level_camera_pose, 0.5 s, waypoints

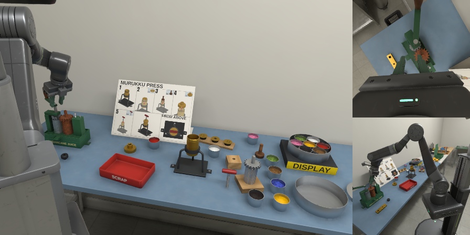R -535 486 1123, -33 91 26, 62 0 78, 33. Base. Camera 1533, 1 43 90, 100 -3 0
R366622531467591526562500578033 B500500500

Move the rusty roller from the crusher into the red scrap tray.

R371627540468590529568500573033
